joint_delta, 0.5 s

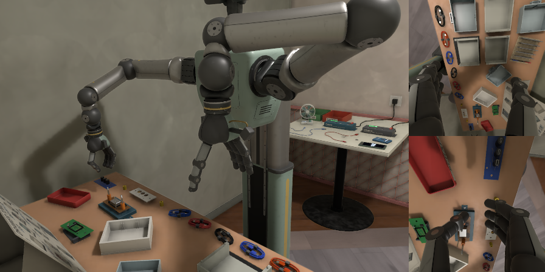R joints 99 68 -115 102 -76 1 -74, 456 -433 144, -6 -3 -100, -95 -29 6, 29, tips 0 -24 145, 23 23 146, 0 22 146, -23 22 146. L joints 142 60 -127 127 -84 24 -30, 414 322 349, 1 1 -100, 100 0 1, 126, tips 0 76 145, 23 -74 147, 0 -74 147, -23 -74 147. Torso joints 811. Base. Camera 812 806 645, -57 -77 -30, -79 61 -5

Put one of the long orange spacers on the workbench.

R473370474507561497576501t500499500i500500500m500499500r500500500 L497501499502503496502500 T503 B500500500
